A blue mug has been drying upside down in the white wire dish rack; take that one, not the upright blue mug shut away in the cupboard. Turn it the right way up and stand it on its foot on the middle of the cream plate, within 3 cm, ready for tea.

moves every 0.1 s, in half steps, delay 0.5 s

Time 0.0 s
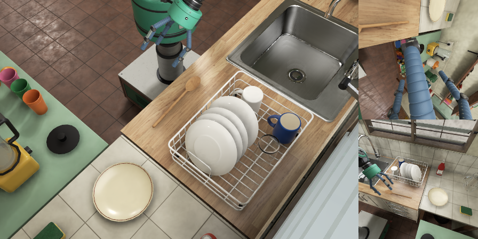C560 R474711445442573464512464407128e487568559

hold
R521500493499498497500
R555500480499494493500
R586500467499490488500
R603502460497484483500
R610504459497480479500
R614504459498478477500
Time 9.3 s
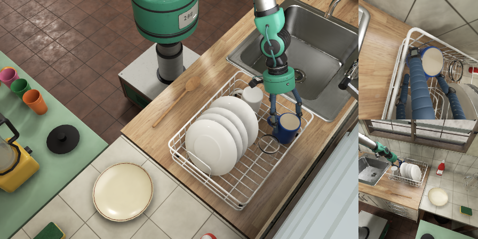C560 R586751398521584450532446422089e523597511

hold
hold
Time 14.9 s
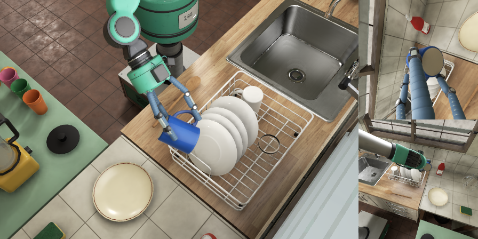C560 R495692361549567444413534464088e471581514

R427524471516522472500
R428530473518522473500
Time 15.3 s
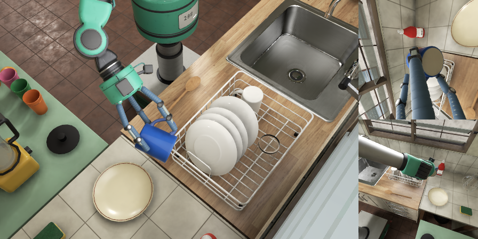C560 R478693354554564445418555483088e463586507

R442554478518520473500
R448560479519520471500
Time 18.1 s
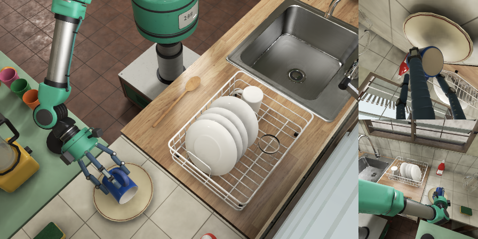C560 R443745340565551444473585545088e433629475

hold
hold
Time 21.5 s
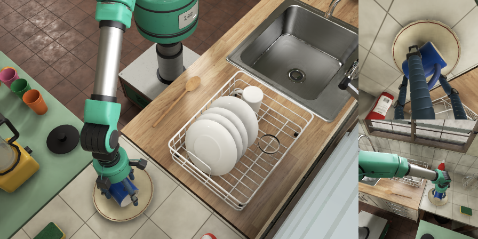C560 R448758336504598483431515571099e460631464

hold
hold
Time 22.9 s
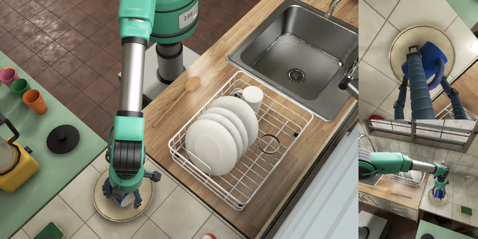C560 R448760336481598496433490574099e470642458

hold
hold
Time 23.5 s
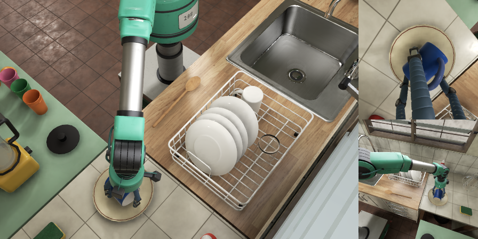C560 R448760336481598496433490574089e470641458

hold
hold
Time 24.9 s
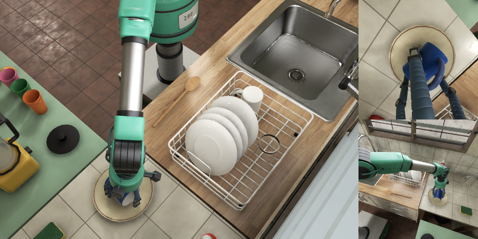C560 R448760336481598496433490574089e470641458

hold
hold
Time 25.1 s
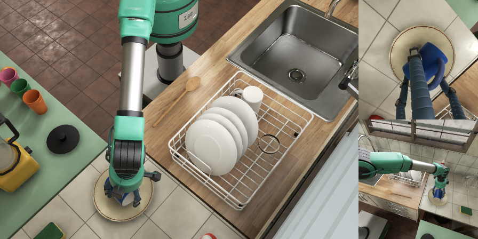C560 R448760336481598497433490574089e470641458

hold
hold
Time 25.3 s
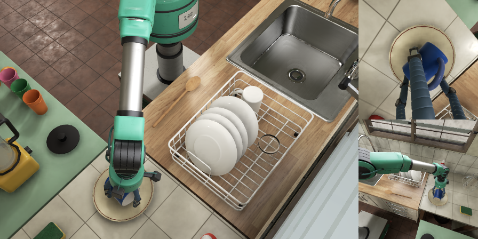C560 R448760336481598497433490574089e470641458

hold
hold
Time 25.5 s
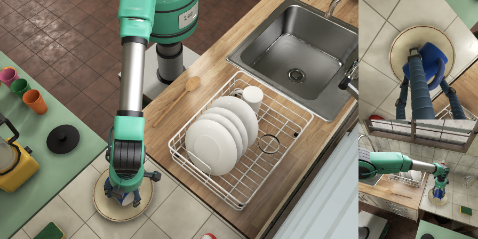C560 R448760336481598497433490574089e470641458

hold
hold
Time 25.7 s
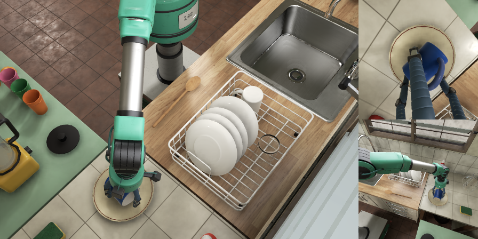C560 R448760336481598497433490574089e470641458

hold
hold
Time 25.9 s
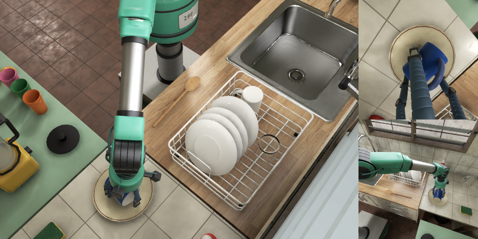C560 R448760337481598497433490574089e470641458

hold
hold
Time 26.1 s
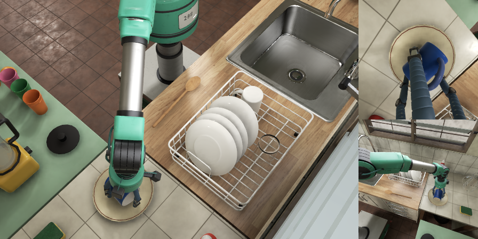C560 R448760337481598497433490574089e470641458

hold
hold
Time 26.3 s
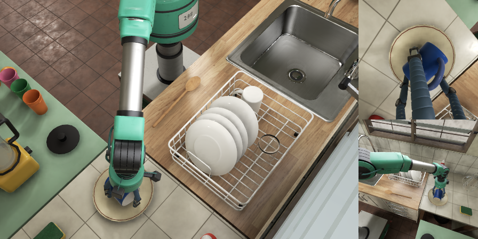C560 R448760337481598497433490574089e470641458

hold
hold
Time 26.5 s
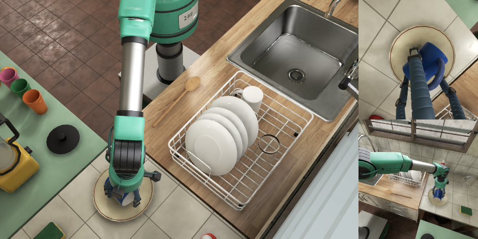C560 R448760337481598497433490574089e470641458

hold
hold
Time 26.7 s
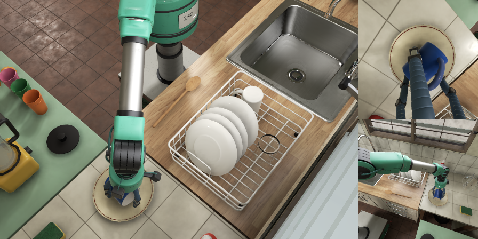C560 R448760337481598497433490574089e470641458

hold
hold
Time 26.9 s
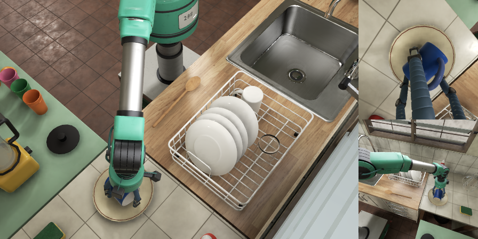C560 R448760337481598497433490574089e470641458

hold
hold
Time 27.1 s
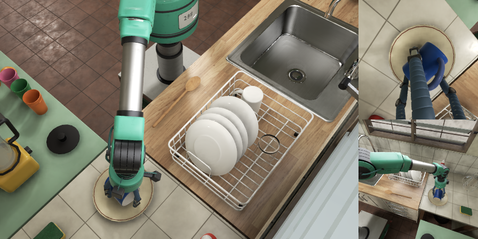C560 R448760337481598497433490574089e470641458

hold
R500492500497500496500
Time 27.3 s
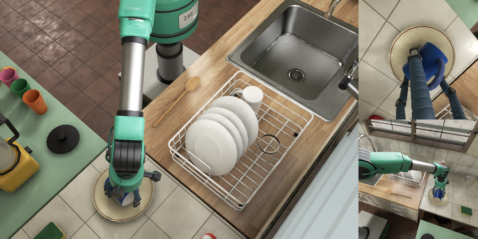C560 R448760337481598497433490574089e470641458

R500478500494500495500
R500466500488498487500
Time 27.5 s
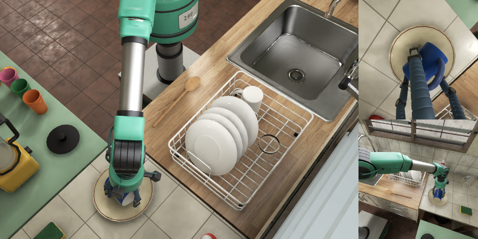C560 R448760337481598497433490574089e470641458

R501464498481496479500
R501472498478496473500
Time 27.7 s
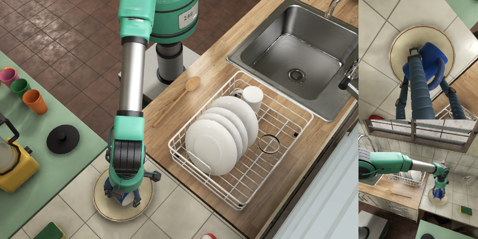C560 R448760337481598497433490574089e470641458

R502476501475498470500
R502476501475498470500
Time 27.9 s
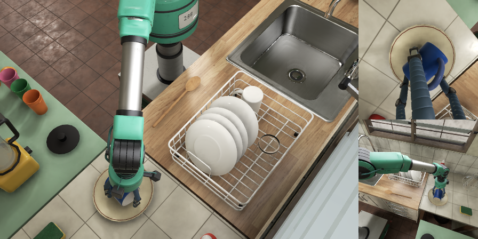C560 R448760336482598495433491574089e469641458

R499476502475496470500
R497480501474496471500
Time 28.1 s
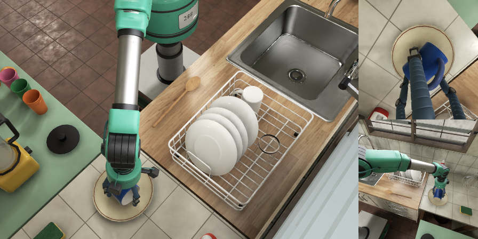C560 R448756336487599490432498573089e468636460

R497482501474496471500
R498480504475496470500
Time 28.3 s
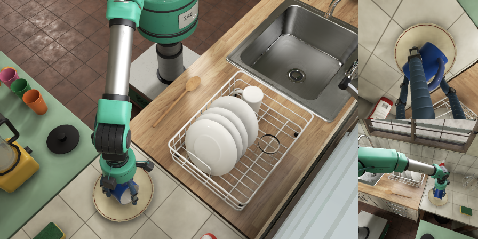C560 R448754336497598482432511572089e465630464

R497484501475496470500
R497486501473496469500
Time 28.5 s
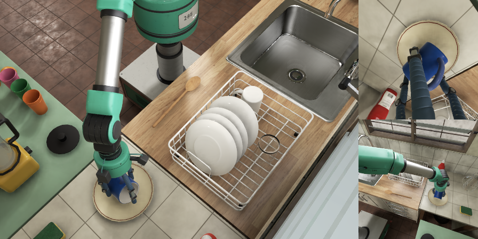C560 R448752336507596473433525570089e461625468

R496488503472498471500
R496490503474498471500
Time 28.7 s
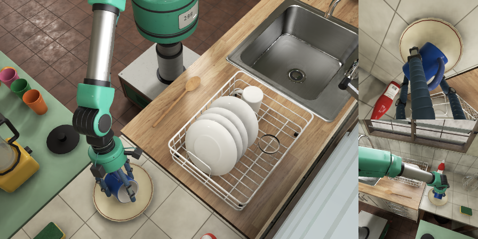C560 R448751336517592465435537566089e457621471

R498492504474496471500
R496494503473496469500
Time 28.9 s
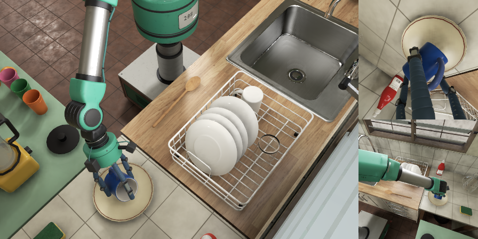C560 R448749337530585455440553560089e452619475

R496496503473496469500
R496496503472496471500
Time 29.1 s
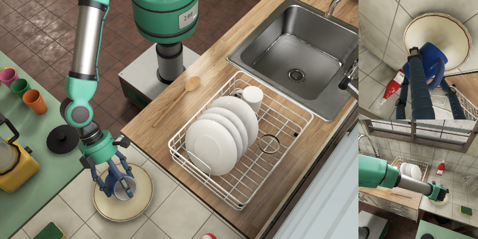C560 R448748337536578450444562556089e450619476

R496498503472496471500
R494500504472496471500
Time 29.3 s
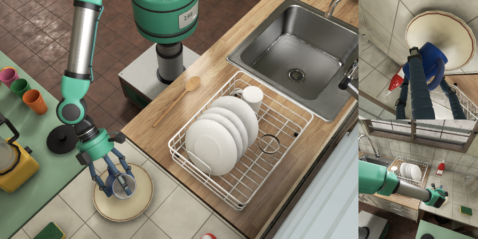C560 R448748337544570443450571549089e446620477

R494504504475496470500
R496506504474498471500
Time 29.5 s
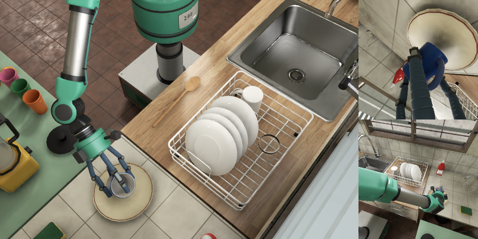C560 R447747337552559438458581542089e442623478

R496510504475498474500
R496514503483498480500
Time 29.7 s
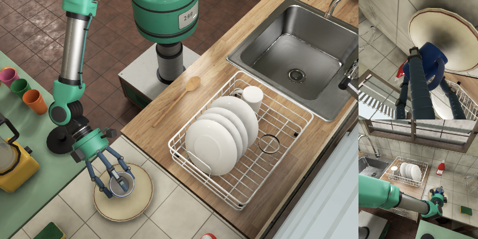C560 R447747338558548434466588533089e439627477

R499518502492500489500
R500514500
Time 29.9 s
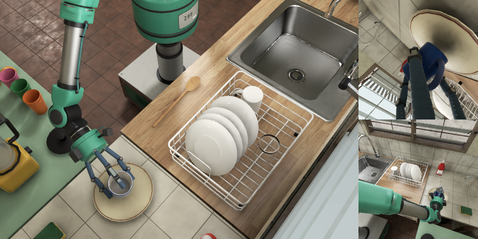C560 R446747338563535431475594524089e435633476

hold
hold
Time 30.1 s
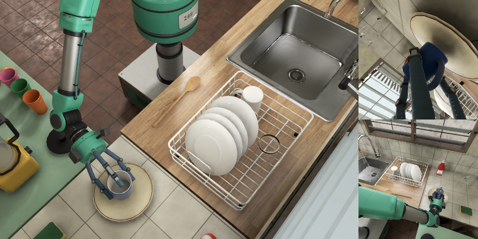C560 R446749338567520429486598514089e431643474

R502504501
R502504501499500502500
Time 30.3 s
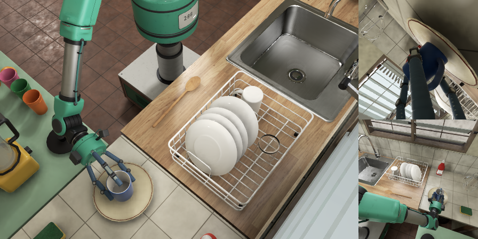C560 R446750338568515428490599511089e430646473

hold
hold
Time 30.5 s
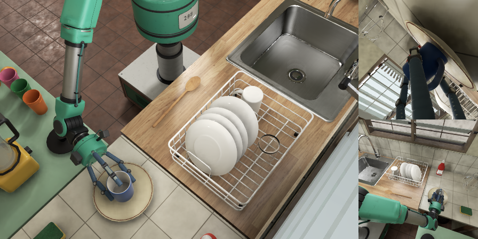C560 R446751338568514428491599510089e430648472

hold
hold
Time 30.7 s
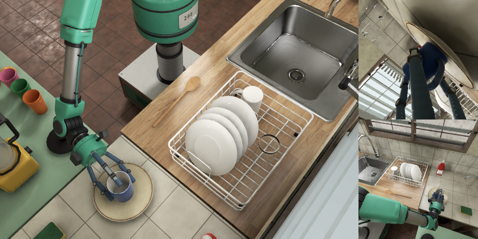C560 R445751338568514428491599510089e430648472

hold
hold
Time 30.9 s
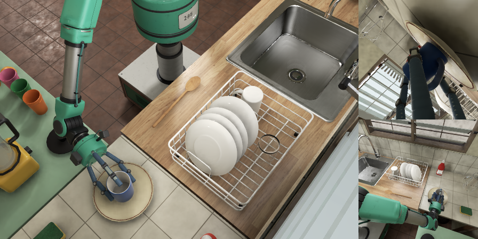C560 R446751338568514428491599510089e430648472

hold
hold
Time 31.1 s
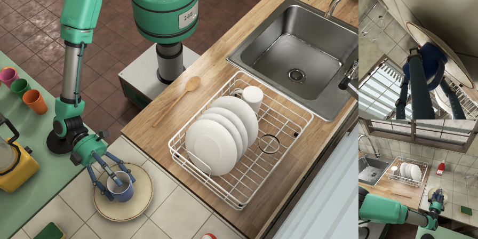C560 R446751338568514428491599510089e430648472

hold
hold
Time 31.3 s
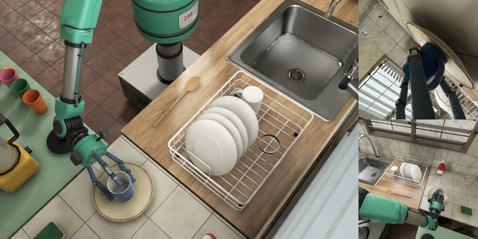C560 R446751338568514428491599510089e430648472

hold
hold
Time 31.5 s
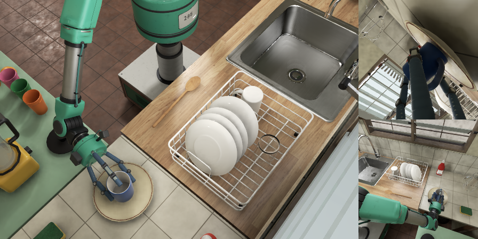C560 R445751338568514428491599510089e430648472

hold
R502504501499500502515
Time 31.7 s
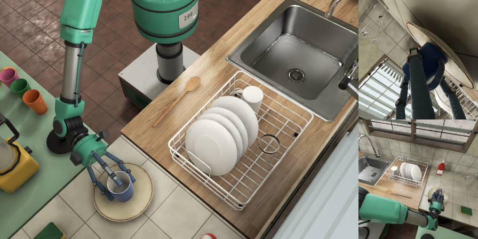C560 R446751338568514428491599510089e430648472

hold
hold
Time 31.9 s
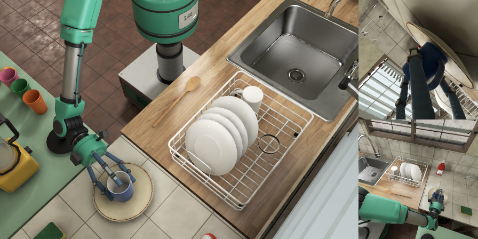C560 R446751338568514428491599510089e430648472

hold
R499498502500500500524
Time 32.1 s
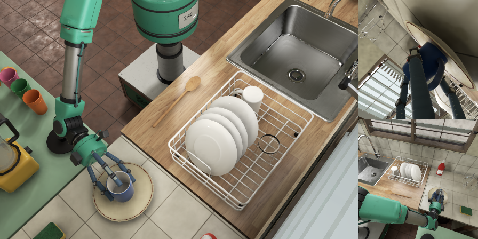C560 R446751338568514428491599510089e430648472

R485486517
R466468537
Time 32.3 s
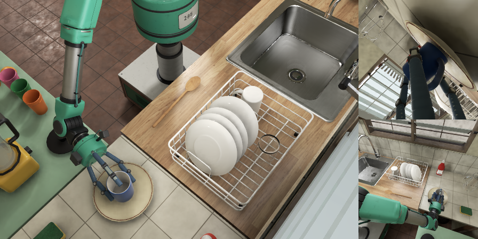C560 R446751338568514428491599510090e430648472

R449446553504500504500
R444432559512498513500
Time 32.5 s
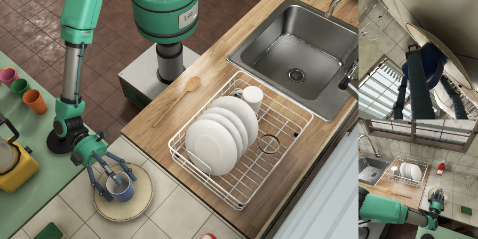C560 R446752338568514428491599510104e430648472

R446420558518498518500
R447412556521498521500
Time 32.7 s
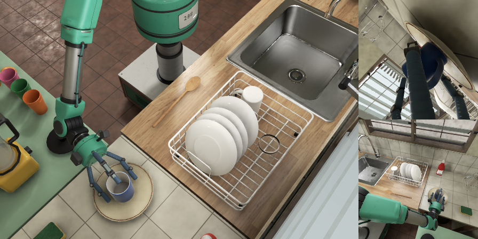C560 R446751339568514428491599510125e430648472

R454418551520500519500
R461428543517498515500
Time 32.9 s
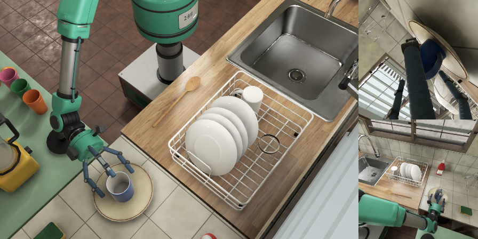C560 R441747343568514428491599510128e428645474

R475454528511498510500
R488482510506498505500
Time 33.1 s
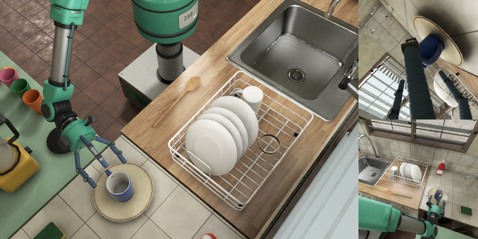C560 R435740349567520429486598514128e426636480

hold
R501500498
